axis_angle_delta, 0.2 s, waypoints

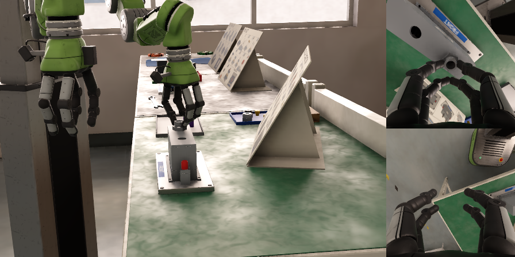R 316 -470 207, 0 1 -100, -11 99 1, 52, tips 18 -34 147, 18 34 146, -18 34 147, -18 -33 146. L 353 -57 123, 3 6 -100, -92 40 -1, 19, tips 19 17 147, 18 -18 147, -18 -6 143, -18 4 142. Base. Camera 843 -1201 412, -37 90 -24, 93 37 -3

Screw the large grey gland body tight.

right position: 0.0 0.0 0.0; gripper: 5.2; index: 0.0 0.0 0.1; middle: 0.0 0.0 0.0; ring: 0.0 0.0 0.0
left position: 0.6 -0.6 0.0; rotation: 0.01 0.01 -1.00 26.9; gripper: 0.4; thumb: 0.0 -2.2 -1.0; index: 0.0 3.2 -1.6; middle: 0.0 1.8 -1.0; ring: 0.0 -1.8 -1.0
base: 0.0 0.0 0.0
